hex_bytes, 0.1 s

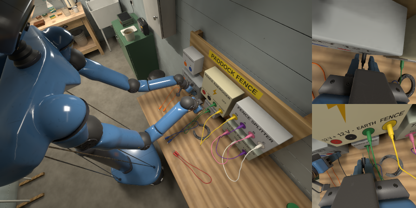R 170 835 504, 44 82 36, 41 18 -90, 11. L 161 936 703, 52 85 8, 41 -17 -90, 30. Base. Camera 1024, -13 83 55, 99 15 0

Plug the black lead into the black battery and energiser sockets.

8067DA80C800800800FFF81E80B7C97FF81B804AE9800800800
